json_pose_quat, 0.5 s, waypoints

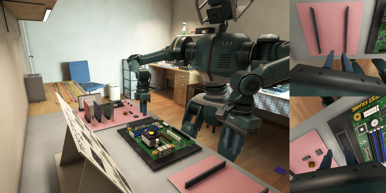R 360 -255 75, -1 1 -100, 50 87 1, 36. L 476 229 131, -1 0 -100, -52 -85 0, 24. Base. Camera 1000 319 443, -71 -63 -31, -66 75 1
{"right": {"position": [0.360, -0.255, 0.075], "rotation": [0.006, -0.258, -0.966, -0.004], "gripper": 0.036}, "left": {"position": [0.476, 0.229, 0.131], "rotation": [0.001, -0.962, 0.271, 0.004], "gripper": 0.024}, "base": [0.000, 0.000, 0.000]}

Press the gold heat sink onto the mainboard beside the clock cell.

{"right": {"position": [0.342, -0.414, 0.056], "rotation": [0.004, -0.384, -0.923, -0.003]}, "left": {"position": [0.476, 0.228, 0.131]}}
